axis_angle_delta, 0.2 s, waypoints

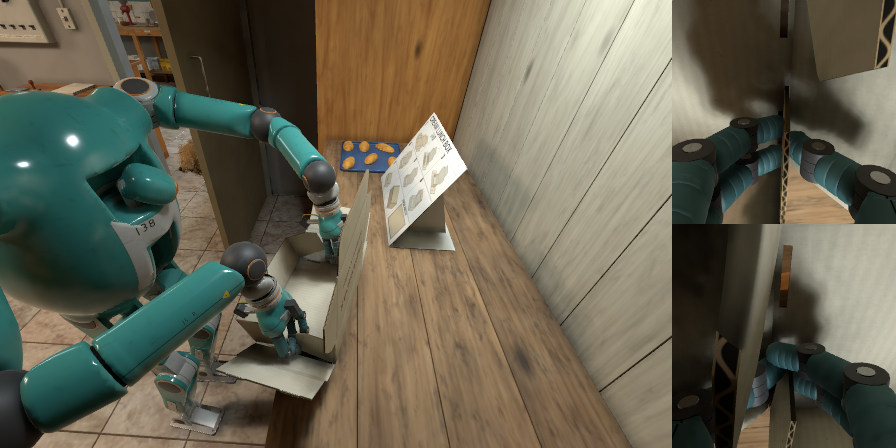R 511 -196 26, 31 -1 -95, 3 100 0, 0, tips 0 -7 145, 12 -3 141, -12 10 146. L 575 51 41, 23 -4 -97, 17 99 0, 0, tips 0 8 145, 12 -6 146, -12 -6 146. Base. Camera 614 -509 599, -8 78 -62, 99 11 2

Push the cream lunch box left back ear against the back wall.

right position: 0.0 -0.1 2.5; rotation: -0.02 0.27 -0.96 5.2; gripper: 2.2; thumb: 0.0 -1.6 0.1; index: 0.0 2.0 0.4; middle: 0.0 1.6 0.1
left position: 0.1 0.1 -0.6; rotation: 0.51 0.86 0.08 0.4; thumb: 0.0 -2.1 -1.2; index: 0.0 1.5 -0.7; middle: 0.0 1.8 -0.9
